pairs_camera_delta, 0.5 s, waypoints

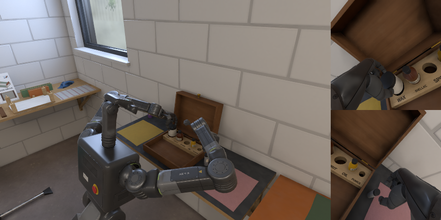R 239 212 1180, 4 89 46, 72 -34 61, 24, tips 15 20 124, 15 74 126, 6 43 74, -10 40 66, -22 40 59. L 48 112 1424, 15 82 56, -70 49 -53, 33, tips 15 -14 124, 15 -79 126, 7 -45 63, -10 -42 56, -22 -42 51. Base. Camera 861, -3 -89 -46

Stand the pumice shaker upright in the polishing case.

R: position x=-1 y=+0 z=+2 grip=-1 thumb thumb_x=+0 thumb_y=+0 thumb_z=+0 index index_x=+0 index_y=-1 index_z=+0 middle middle_x=+0 middle_y=+0 middle_z=-1 ring ring_x=+0 ring_y=+0 ring_z=+0 little little_x=+0 little_y=+0 little_z=+0 | L: position x=-1 y=-1 z=+2 grip=-16 thumb thumb_x=+1 thumb_y=-18 thumb_z=-3 index index_x=+2 index_y=+18 index_z=-3 middle middle_x=+0 middle_y=+0 middle_z=+0 ring ring_x=+0 ring_y=+0 ring_z=+0 little little_x=+0 little_y=+0 little_z=+0
